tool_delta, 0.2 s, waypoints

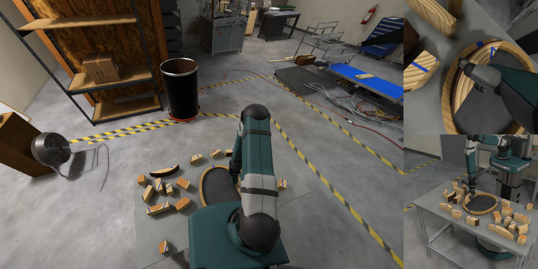R 201 931 418, -15 80 58, 20 60 -77, 0, tips 81 73 79, 23 52 77, 5 52 80. Base. Camera 976, 0 76 65, 100 0 0

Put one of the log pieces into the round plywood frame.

R501501502500500500500t490506499i500500499m500500500
